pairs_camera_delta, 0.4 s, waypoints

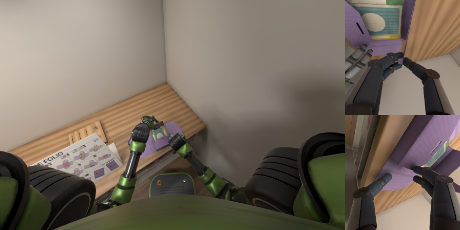R 11 170 855, -33 -3 94, -84 -45 -31, 45, tips 0 -32 146, 12 31 147, -12 30 147. L -106 55 808, 37 7 93, -42 -88 23, 0, tips 0 7 144, 12 -5 146, -12 -7 146. Base. Camera 1667, 0 -53 -85

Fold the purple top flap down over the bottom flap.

R: position x=+0 y=+2 z=+3 rotation rx=-0.1 ry=-0.2 rz=+0.0 grip=+8 thumb thumb_x=+0 thumb_y=-7 thumb_z=+1 middle middle_x=+0 middle_y=+0 middle_z=+0 | L: position x=+18 y=+37 z=-12 rotation rx=+7.6 ry=-2.6 rz=+2.1 thumb thumb_x=+0 thumb_y=-13 thumb_z=-6 index index_x=+0 index_y=+12 index_z=-5 middle middle_x=+0 middle_y=+11 middle_z=-5
